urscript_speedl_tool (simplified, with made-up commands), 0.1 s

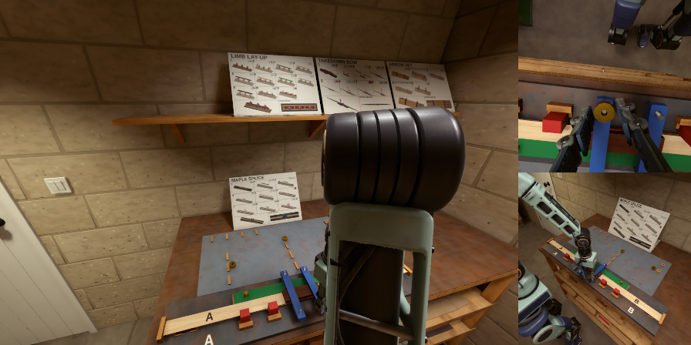R 213 605 353, 0 100 0, -82 0 -57, 36. Base. Camera 690, 0 39 92, 100 0 0

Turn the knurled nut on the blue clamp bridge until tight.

speedl(in_tool([0.000, 0.000, 0.000, 0.00, 0.00, 1.33]), a=5)
rq_move(226)
set_base([0.000, 0.000, 0.00])
